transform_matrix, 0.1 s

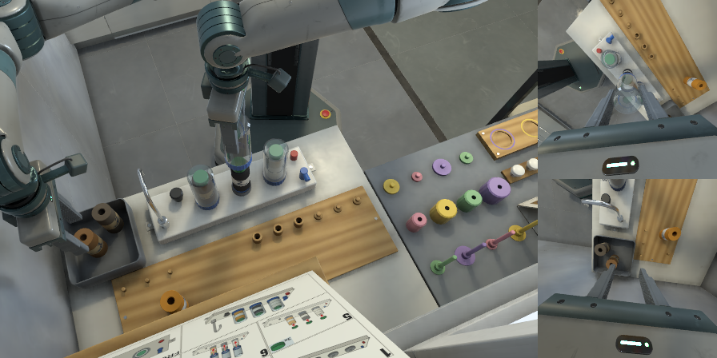R 706 -404 242, 0 0 -100, 93 38 0, 55. L 512 -116 283, 0 0 -100, 99 -15 0, 57. Base. Camera 933 -56 964, -43 1 -90, -1 100 1
right matrix: -0.379 0.925 0.003 0.706 0.925 0.379 0.003 -0.404 0.002 0.004 -1.000 0.242; gripper: 0.055
left matrix: 0.152 0.988 -0.003 0.512 0.988 -0.152 0.000 -0.116 0.000 -0.003 -1.000 0.283; gripper: 0.057
base: 0.000 0.000 0.000

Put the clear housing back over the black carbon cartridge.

right matrix: -0.380 0.925 0.002 0.706 0.925 0.380 0.002 -0.404 0.001 0.003 -1.000 0.242
left matrix: 0.152 0.988 0.009 0.511 0.988 -0.152 0.000 -0.116 0.001 0.008 -1.000 0.265; gripper: 0.045
